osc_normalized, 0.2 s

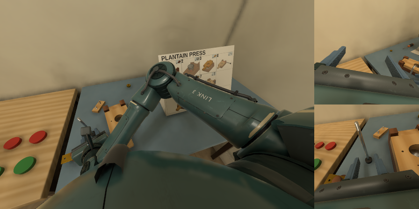R 379 178 56, 84 34 -42, 38 -93 -1, 39. L 441 446 277, 88 -47 -7, -47 -83 -29, 110. Base. Head -18 48. Camera 104 -24 465, 64 -21 -74, -31 -95 0

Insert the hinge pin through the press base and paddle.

[0.099, 0.034, -0.050, -0.004, -0.014, 0.001, 0.51, 0.000, 0.000, 0.000, 0.000, 0.000, 0.000, -1.00, 0.000, 0.000, 0.000, 0.000, 0.000]
